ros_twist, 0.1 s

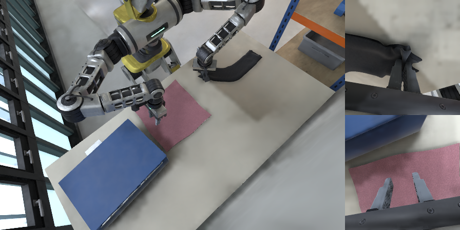R 333 -237 70, 0 -24 -97, -100 3 0, 39. L 278 135 17, -16 20 -97, -77 -64 0, 6. Base. Camera 724 -338 883, -39 19 -90, 63 77 -11

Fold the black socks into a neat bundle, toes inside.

right_twist: {linear: {x: 0.000, y: 0.000, z: 0.000}, angular: {x: 0.00, y: 0.00, z: 0.00}}
right_gripper: {position: 0.039}
left_twist: {linear: {x: 0.000, y: 0.000, z: 0.000}, angular: {x: 0.00, y: 0.00, z: 0.00}}
left_gripper: {position: 0.006}
cmd_vel: {linear: {x: 0.000, y: 0.000}, angular: {z: 0.00}}
